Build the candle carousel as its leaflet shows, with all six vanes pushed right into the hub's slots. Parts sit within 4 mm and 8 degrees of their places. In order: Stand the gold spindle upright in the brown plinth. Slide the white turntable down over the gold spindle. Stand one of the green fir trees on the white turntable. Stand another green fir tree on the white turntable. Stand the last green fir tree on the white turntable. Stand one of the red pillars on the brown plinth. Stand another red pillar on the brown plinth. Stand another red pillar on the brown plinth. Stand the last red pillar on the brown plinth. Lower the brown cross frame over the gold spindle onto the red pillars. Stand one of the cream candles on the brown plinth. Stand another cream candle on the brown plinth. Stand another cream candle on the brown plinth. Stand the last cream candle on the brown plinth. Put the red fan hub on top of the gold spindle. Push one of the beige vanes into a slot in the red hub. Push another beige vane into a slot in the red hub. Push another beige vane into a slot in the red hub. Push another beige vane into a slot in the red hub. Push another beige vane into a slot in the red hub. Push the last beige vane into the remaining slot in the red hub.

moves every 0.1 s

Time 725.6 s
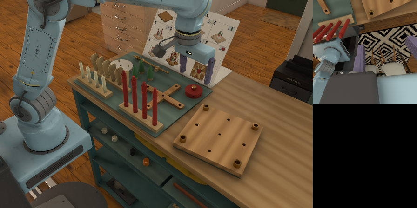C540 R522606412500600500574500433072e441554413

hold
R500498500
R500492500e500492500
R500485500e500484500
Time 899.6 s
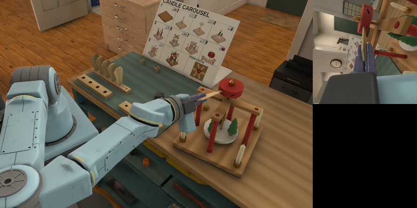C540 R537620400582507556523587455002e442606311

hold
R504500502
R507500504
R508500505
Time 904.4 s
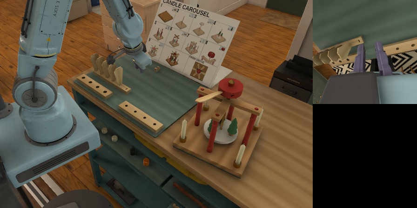C540 R484642472512597523562511422019e452524423

R466507523487492504500e494504529
R462507523487491504500e494505530
R461507522487491505500
R466507518488493504500
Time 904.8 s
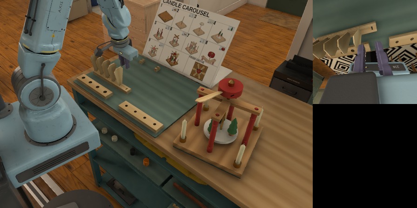C540 R468645482503600505571501430019e450526436

R475508511492495503500
R486506505496497502500
R495503502
hold
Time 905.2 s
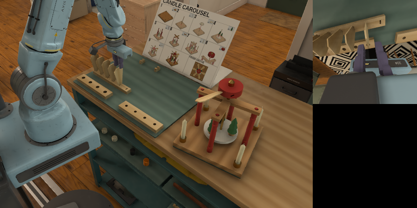C540 R462647484501600499574498432019e449528442

hold
R500500500
R500504500
R500511500
R500518500
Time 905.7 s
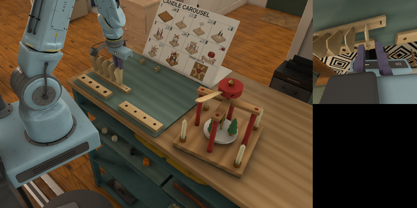C540 R462649484501600499574498433019e450529443

R501522499
R501520498
R502515498
R502509498
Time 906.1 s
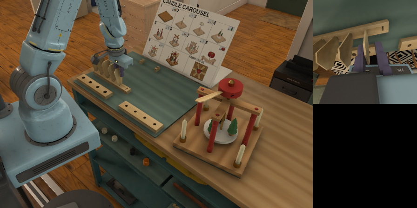C540 R463658484501600499574499433019e454534450

hold
hold
R501500500500500499481
hold
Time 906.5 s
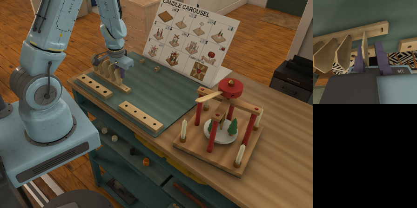C540 R463659483502600499574498432019e454534451

hold
hold
hold
hold
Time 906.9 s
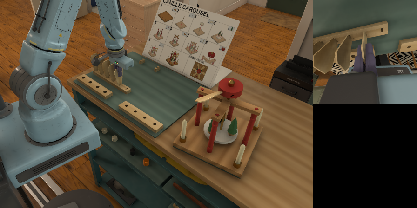C540 R463659483502600499574498432002e453534451

R499499500
R499492500
R500485500
R500483500
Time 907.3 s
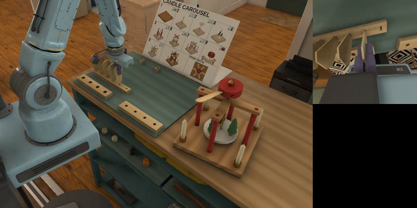C540 R463656483502600499574497433002e452532448

R500485500
R500491501
hold
hold
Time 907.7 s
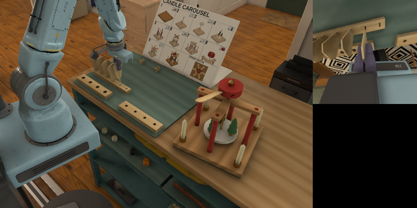C540 R463651484502600499574498433002e451530445

hold
R504497498498499499500
R508494495495498496500
R511492490492497493500
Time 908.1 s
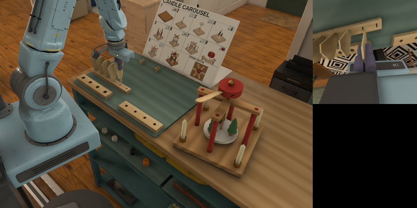C540 R465650482505600496575494434002e450529445

R515491485489495492500
R521491479488495491500
R526490474487495489500
R529487472487494489500
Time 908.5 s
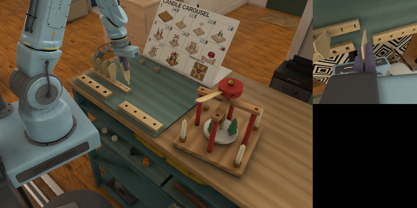C540 R472647475516597482577476441002e445528445

R533484472486494489500
R534483474486494489500
R533482477487495489500
R532482479487495489500
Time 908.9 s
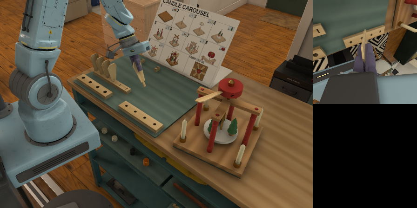C540 R488639462536586463575450457002e443527444

R530484480487494489500
R528486481487494489500
R527486481486494489500
R527487482486494489500
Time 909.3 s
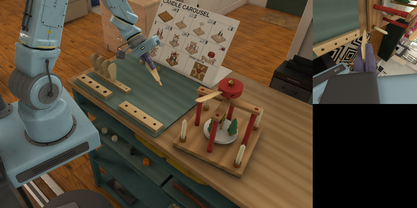C540 R501632454552570452568432475002e443528446

R526488482487494489500
R524489482487495489500e507506508
R523489482486495489500
R523490483486494489500
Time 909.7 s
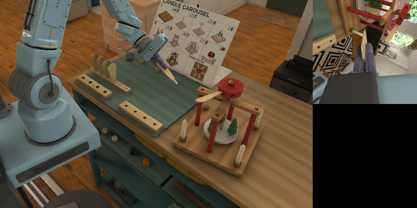C540 R510627447564553445559420492002e445530450

R522491483487494489500
R521492482487494489500
R521492483487494490500
R520492484487495490500
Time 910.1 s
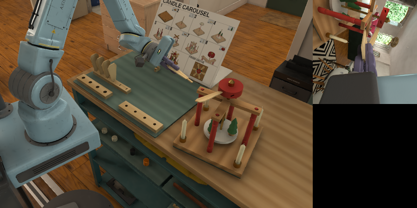C540 R521623438577527443544412516002e449535456

R520493482487495489500
R520495483488494490500
R518496484489495491500
R515497486491496493500
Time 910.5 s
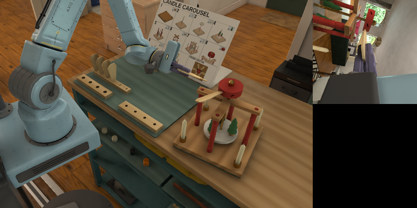C540 R529621431584508446530411534002e456542463

R512499490494498496500
R506499495498499498500
R502500499
hold
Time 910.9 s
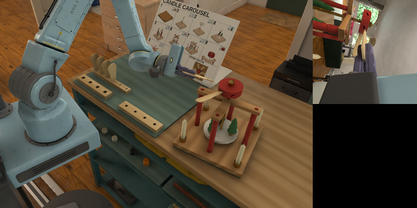C540 R533620428585499448524412541002e459546464

hold
R504501498500501499500
R507502495
R508503495501501499500
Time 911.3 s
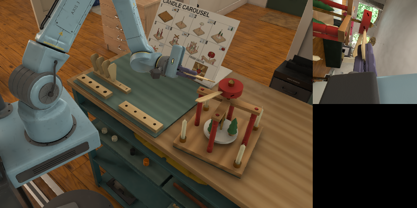C540 R535621427585498447523412541002e461547465

R506502496
R505501497500500499500
R505500497
R505500497
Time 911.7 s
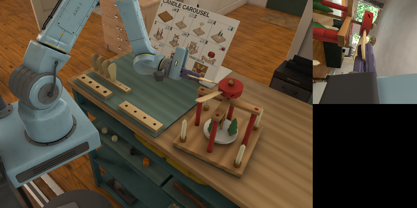C540 R537621425585498447522411540002e463548464

R505500497
R503500498
hold
hold
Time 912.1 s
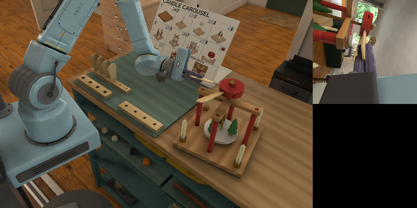C540 R538621424585497447522411540002e464548464

hold
hold
hold
R502498498501500501500
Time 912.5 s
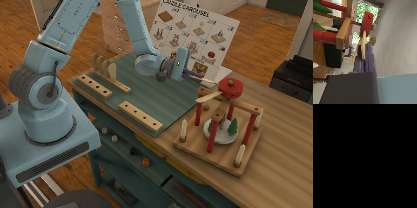C540 R538621424585498447523411540002e464548464

R504497497502499503500
R506498495
R508500494
R506500497
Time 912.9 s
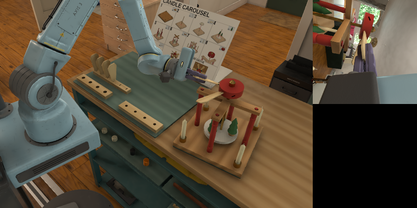C540 R541620422585501447525411539002e464546461

R502500501
hold
R500500501
hold
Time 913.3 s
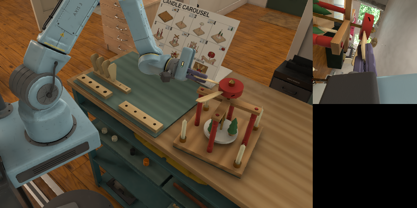C540 R541620423585501448524411539002e465547461

hold
hold
R500500500500500500513
hold
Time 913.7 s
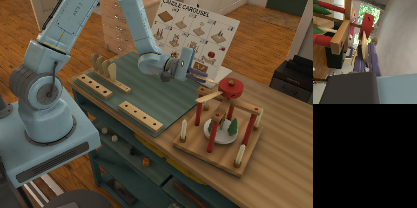C540 R541620423585501448524411539012e465546461

hold
hold
R500501500
R498506500
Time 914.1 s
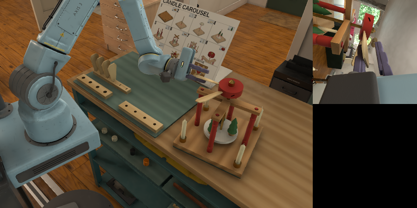C540 R541620423585501448524411539019e465547461

R494510502
R485507508
R476502514
R473500516501501501500
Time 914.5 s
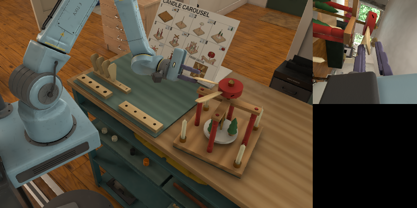C540 R533623427585501448525411538019e462548464

R475501516502502503500
R474504518505504506500
R470507521509507509500
R466510526511508511500
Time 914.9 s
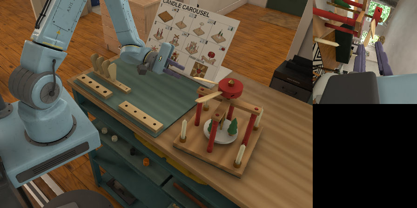C540 R521625436580515442536411527019e454542464

R464513529512508512500
R463514532512509513500
R462514533512509513500
R463514533512509513500
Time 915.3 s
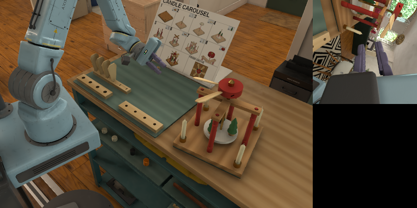C540 R507631448570536438552415509019e446537461

R464514533512509513500
R465514532512508513500
R466513530512508513500
R467511529512509513500
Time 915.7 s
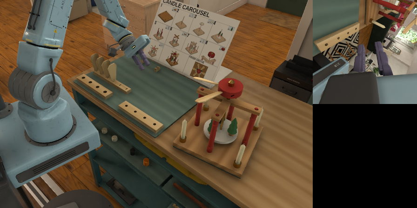C540 R489637463551562440569429485019e443535459

R469510529512509513500
R471509528512509513500
R473508526512509512500
R474507524512509512500
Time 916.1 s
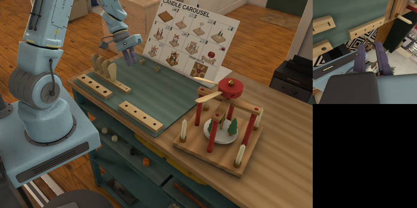C540 R476641475530579447577447464019e443534458

R475507524512509513500
R477506522512509513500
R478505522512508513500
R479504520512508512500
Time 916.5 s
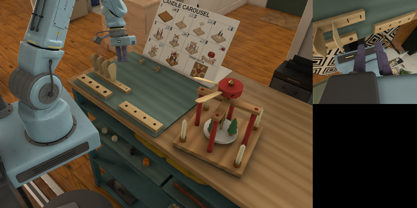C540 R467643484511590458579467449019e446534456

R480505518512509512500
R481505516512509512500
R484506514511508512500
R488507510508506509500
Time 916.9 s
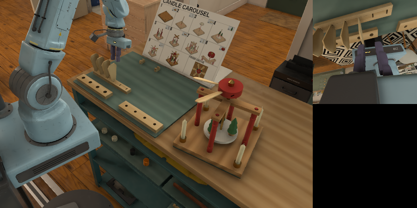C540 R458645492488596476575493435019e450534453

R493507506506504506500
R497504502
hold
R500501500
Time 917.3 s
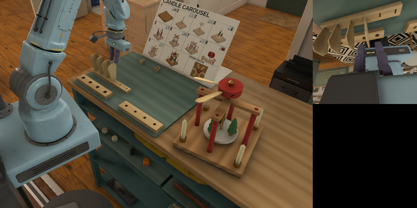C540 R456647493484597480574498433019e453534452

hold
R500501500
R499508498
R498516496
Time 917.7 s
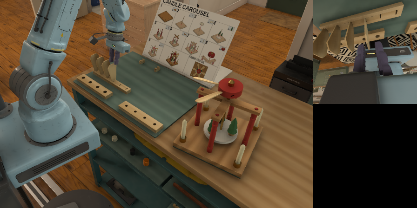C540 R456649492484597480574498433019e453535453

R497521495
R496523495
R498519495
R500512495
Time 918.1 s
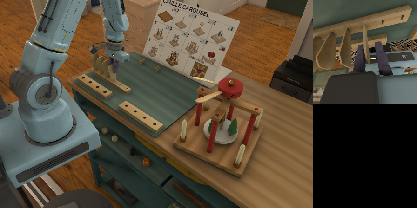C540 R455658490484597479574498433019e456539458

R501505497
hold
hold
R500500500500501500481
hold
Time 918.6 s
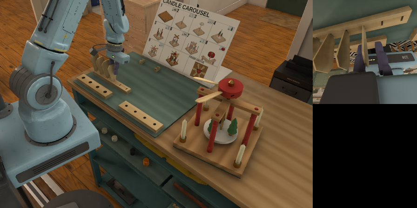C540 R455659489484597480574498432019e456540458

hold
hold
hold
hold
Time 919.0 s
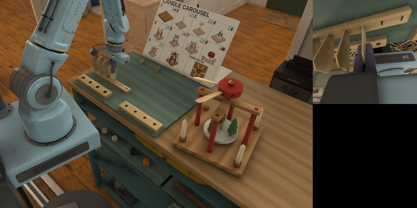C540 R455659489484597480573498432002e456540458

R500499501
R500492501
R500484500
R499482500
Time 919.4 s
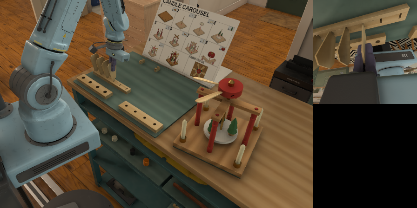C540 R455657489484597479573498432002e455538456

R500485500
R501492500
R500498500
hold
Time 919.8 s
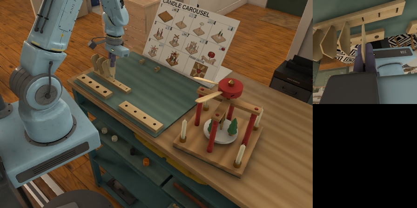C540 R455651489484597480573498432002e453536454

hold
R503493494e501495490
R506486486501500500500
R512482475504501501500
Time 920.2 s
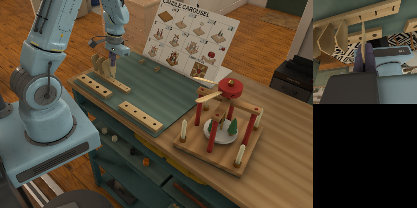C540 R456648487484597480573498432002e453533450

R518481467506501501500
R524483462509501501500
R526486460512502502500
R527488462513502502500e493487460
